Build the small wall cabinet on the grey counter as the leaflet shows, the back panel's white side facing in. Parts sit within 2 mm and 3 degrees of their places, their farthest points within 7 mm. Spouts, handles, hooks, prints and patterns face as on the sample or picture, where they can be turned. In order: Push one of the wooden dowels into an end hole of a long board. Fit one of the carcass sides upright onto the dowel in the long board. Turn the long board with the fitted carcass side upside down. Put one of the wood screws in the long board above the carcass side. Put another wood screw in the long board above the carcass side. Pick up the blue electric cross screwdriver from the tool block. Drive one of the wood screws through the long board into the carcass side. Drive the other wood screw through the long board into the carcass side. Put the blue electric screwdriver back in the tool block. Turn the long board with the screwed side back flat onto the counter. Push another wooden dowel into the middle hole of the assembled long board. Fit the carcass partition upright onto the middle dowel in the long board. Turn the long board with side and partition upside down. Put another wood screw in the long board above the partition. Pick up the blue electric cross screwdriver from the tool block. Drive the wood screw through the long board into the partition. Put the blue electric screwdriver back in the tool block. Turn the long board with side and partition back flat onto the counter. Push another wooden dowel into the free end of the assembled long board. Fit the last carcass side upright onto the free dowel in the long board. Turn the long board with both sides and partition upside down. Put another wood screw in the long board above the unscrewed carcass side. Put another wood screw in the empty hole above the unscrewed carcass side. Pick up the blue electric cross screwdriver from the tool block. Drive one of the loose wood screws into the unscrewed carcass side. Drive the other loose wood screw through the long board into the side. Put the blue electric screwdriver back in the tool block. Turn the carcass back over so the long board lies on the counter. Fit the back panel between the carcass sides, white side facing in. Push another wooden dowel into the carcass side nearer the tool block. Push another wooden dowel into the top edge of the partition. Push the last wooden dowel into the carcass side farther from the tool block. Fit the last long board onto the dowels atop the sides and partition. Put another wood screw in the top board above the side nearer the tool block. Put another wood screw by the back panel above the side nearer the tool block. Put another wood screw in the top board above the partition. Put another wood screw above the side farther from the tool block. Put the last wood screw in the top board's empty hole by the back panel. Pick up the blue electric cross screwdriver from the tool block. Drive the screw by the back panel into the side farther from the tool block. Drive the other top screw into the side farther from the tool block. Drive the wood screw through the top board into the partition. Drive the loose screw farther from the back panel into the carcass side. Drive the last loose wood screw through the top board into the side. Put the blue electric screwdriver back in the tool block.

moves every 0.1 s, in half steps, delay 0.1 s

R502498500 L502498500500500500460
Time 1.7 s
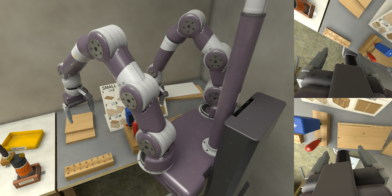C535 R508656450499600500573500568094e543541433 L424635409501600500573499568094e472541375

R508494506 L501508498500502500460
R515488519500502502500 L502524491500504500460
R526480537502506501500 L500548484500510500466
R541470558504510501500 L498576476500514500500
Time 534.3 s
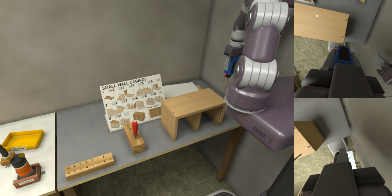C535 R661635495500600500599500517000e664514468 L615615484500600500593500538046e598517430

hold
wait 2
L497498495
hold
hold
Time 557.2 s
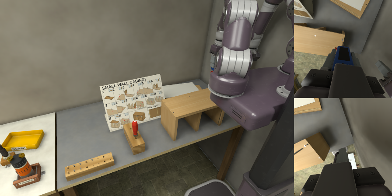C535 R653635516500600500599500517000e655514490 L605621509501600501592499538046e589522456

L500482498
hold
L499496496
hold
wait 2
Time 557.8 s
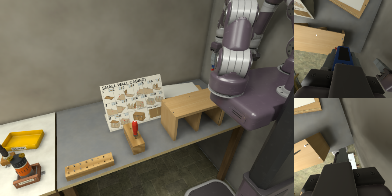C535 R653635516500600500599500517000e655514490 L605618509501600500592499538046e589520454

L500506498
L498516499
L498522499
L497524497
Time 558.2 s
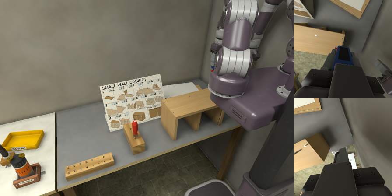C535 R653635516500600500599500517000e655514490 L605621509501600500592499538046e589521455

L497522497
L497520497
L499516496
L499512496
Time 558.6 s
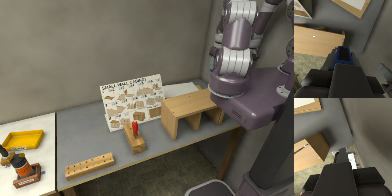C535 R653635516500600500599500517000e655514490 L604626510501600500592499539046e589524457

L499512496
L499516496
L497518497
L497520497
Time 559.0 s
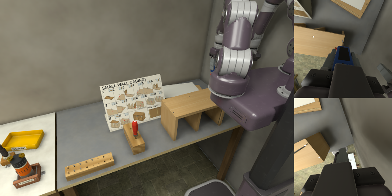C535 R653635516500600500599500517000e655514490 L605627510501600501592498539046e589525458

hold
hold
L495522497
hold
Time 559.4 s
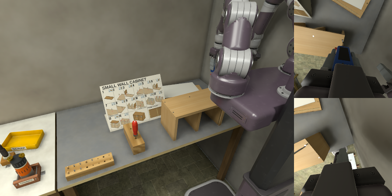C535 R653635516500600500599500517000e655514490 L605627510502600500592499539046e589525458

L497524497
hold
L498512499
hold
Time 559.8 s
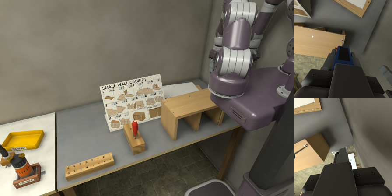C535 R653635516500600500599500517000e655514490 L604631509502600499592499539046e590527459

hold
hold
L497496497
hold
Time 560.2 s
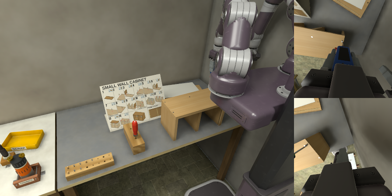C535 R653635516500600500599500517000e655514490 L605630509502600500592498539046e589527459

L497496497
L497486497
L497476497
L496476499
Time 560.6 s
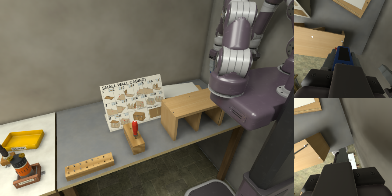C535 R653635516500600500599500517000e655514490 L605629510502600500592498539046e589526458

L496482501
L496494499
L498506499
L500512498
